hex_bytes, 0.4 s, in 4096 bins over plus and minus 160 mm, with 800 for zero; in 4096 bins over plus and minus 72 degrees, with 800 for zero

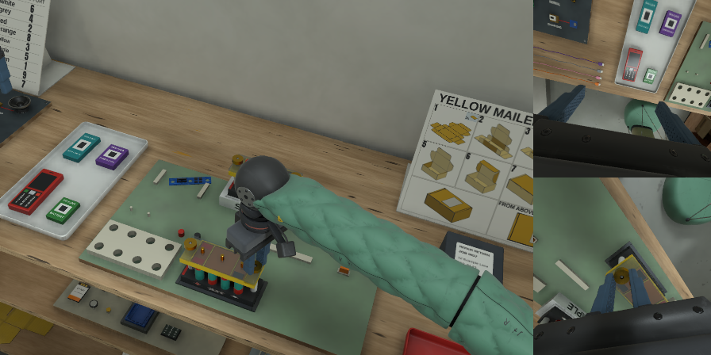R 34 771 577, 0 100 0, -71 0 -70, 22. L -515 577 841, 0 100 0, 94 0 -33, 110. Camera 1689, 5 69 72, 100 -7 0

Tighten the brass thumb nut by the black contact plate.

8008068008067F8952A8C7FF7FF800800800800000
